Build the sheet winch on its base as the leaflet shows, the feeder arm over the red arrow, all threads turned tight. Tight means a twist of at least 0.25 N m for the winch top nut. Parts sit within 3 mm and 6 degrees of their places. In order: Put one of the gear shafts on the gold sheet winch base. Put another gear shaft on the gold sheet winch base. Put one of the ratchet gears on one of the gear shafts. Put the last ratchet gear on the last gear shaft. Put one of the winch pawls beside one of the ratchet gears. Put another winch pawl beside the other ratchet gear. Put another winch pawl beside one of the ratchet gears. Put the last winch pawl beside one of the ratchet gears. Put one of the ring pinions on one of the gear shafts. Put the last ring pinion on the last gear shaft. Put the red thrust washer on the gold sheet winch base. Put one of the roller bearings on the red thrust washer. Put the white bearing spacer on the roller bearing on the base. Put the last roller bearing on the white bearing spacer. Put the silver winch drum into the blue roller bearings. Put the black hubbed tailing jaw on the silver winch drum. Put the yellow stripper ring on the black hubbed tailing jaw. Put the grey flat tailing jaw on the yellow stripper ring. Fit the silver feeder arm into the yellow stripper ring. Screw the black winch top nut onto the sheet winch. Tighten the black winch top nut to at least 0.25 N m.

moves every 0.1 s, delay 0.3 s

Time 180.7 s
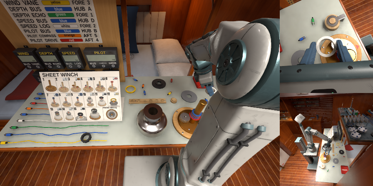C547 R588605348555582483470501405045e541521278 E499547

hold
R499502499500500501500
hold
hold
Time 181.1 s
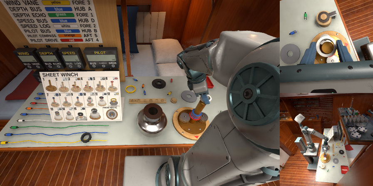C547 R579607338556582486476500403045e539521267 E499547

R501503501
R501506500
R501508500
R500509500
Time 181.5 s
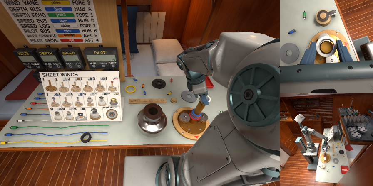C547 R579608338555582486476500403045e539521267 E499547

R500511500
R500514500
R500519500
R500524500
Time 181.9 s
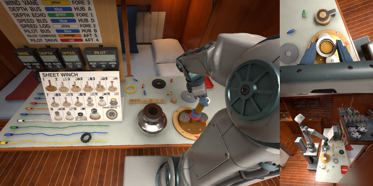C547 R579611338556582486476500403045e539521269 E499547

R500527500
R500528500
R500528500
R499526500
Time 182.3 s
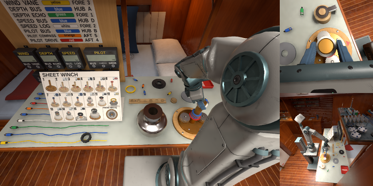C547 R579619338556582486476500403045e539521273 E499547

R500519500
R500511500
R500505500
hold
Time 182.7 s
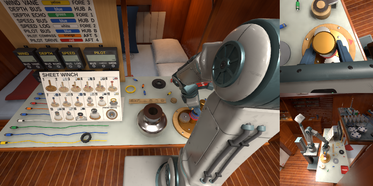C547 R579630338556582486476500403045e540522281 E499547

hold
R500500500500500500525
hold
hold
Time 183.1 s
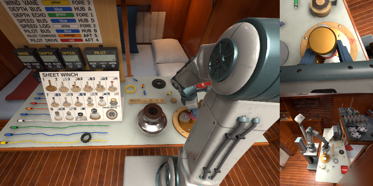C547 R579633338556582486476500403045e540523284 E499547

hold
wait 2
R492487501
R485472503
R485460503
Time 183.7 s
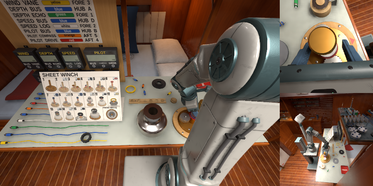C547 R579633338556582486476500403070e540522284 E499547

R491455502
R496454502
R499455501
R500463500
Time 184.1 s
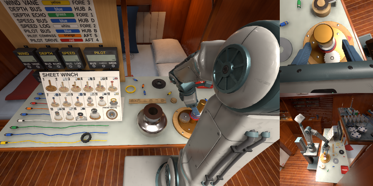C547 R575623339556582487476500403070e539521277 E499547

R501473500
R501486500
R500495500
hold
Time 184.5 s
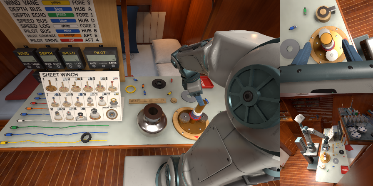C547 R574605340555582487476500403070e538521267 E499547

hold
B499500502
B497500509
B493500519
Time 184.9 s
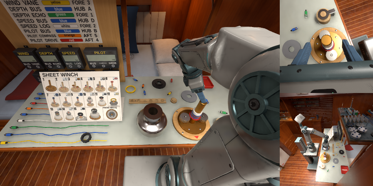C547 R574601339555582486476500403070e538521265 E499547

B489500531
B485499541
B482499550
B479499557
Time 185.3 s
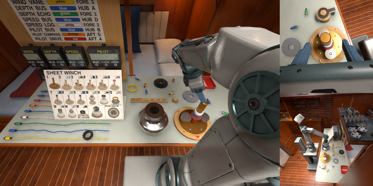C547 R574602339555582486476500403070e538521265 E499547

R499499500 B476499563
B473498570
B472498576
B471498579
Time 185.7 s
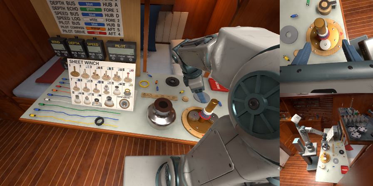C547 R574601339555582486476500403070e539521266 E499547

B469498581
B468497584
R500500499 B469497585
B469497583
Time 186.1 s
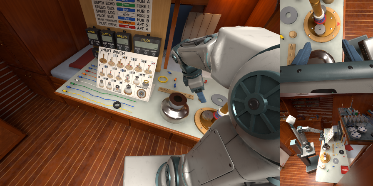C547 R573601340556582486476500403070e539521267 E499547

B470498578
B471498575
B473498571
B476498566
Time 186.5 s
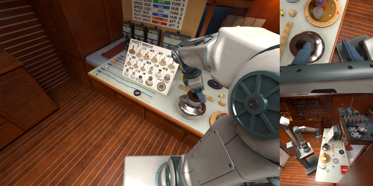C547 R573601340556582486476500403070e539521267 E499547

R501500500 B479498558
B481499549
B484499540
B488499531
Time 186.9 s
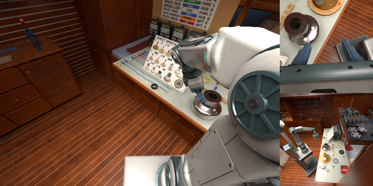C547 R573601340556582486476500403070e539521267 E499547

B492499523
B496499512
R501500500 B501499506
B508499506
